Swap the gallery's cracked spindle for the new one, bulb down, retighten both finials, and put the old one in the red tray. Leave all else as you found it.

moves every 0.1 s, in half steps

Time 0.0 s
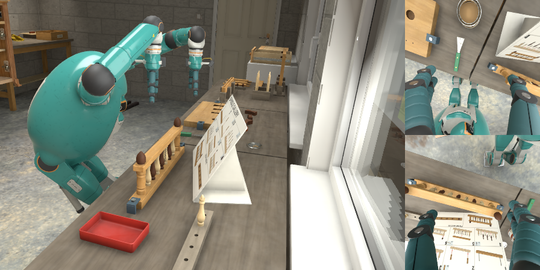C521 R457578557500600500488500599126t500425646i512574647m488574647e425557499 L493589627500600500512500401126t500575645i512426647m488426647e465542696

hold
R500494500 L500492500
R499478499e492476500 L500476500e503496497
R497460500500500497500e486456501 L497458500500500497500e503488497
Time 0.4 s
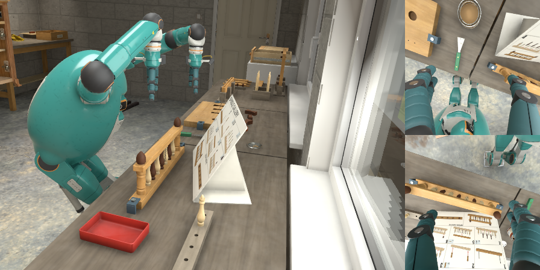C521 R456575556501600500488500599126t500425646i512574647m488574647e424555500 L493585627500600500512500401126t500575645i512426647m488426647e465542696

R497450500e486446501 L497448500e498476496
R497452500e486444501 L499452501e495470493
R500456500e483442501 L500456500e493466493
R501462499e480442501 L501462499e493468493
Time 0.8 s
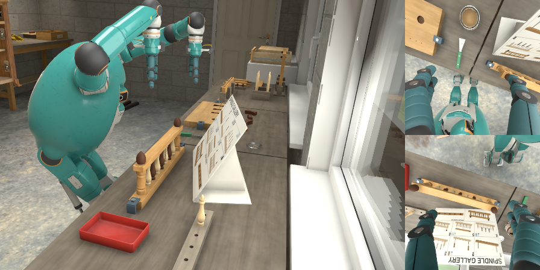C521 R456564556501600500488500599126t500425646i512574647m488574647e421542500 L493575627501600500512500401126t500575645i512426647m488426647e464535695

R503470500e477442501 L503472500e493474493
R503486500500500503500e479452499 L503490500500500503500e496484496
R503502500 L501506501e500502500
hold
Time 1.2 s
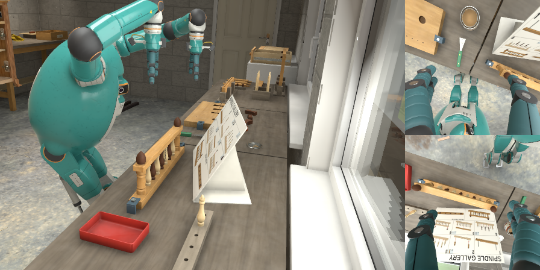C521 R457562556500600500488500599126t500425646i512574647m488574647e417532500 L493572627500600500512500401126t500575645i512426647m488426647e463532694

hold
hold
hold
E540500
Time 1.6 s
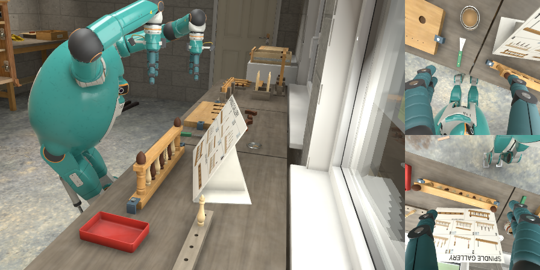C521 R457562556500600500488500599126t500425646i512574647m488574647e417533500 L493573627500600500512500401126t500575645i512426647m488426647e463532694

hold
hold
hold
hold
